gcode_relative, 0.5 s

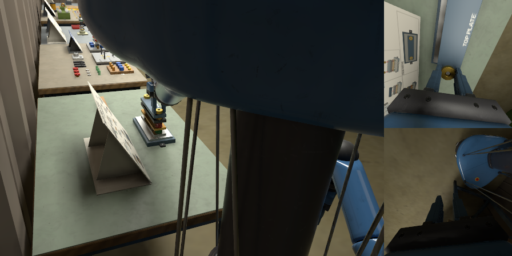R 293 -116 80, 11 5 -99, -97 24 -9, 26. L 611 563 151, 0 0 -100, 72 -69 0, 32. Base. Camera -506 -16 691, 84 32 -44, 38 -93 5

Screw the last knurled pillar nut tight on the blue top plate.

T2 G91 G1 X0.0 Y0.0 Z0.0 A0.0 B0.0 C-1.0 S47.2
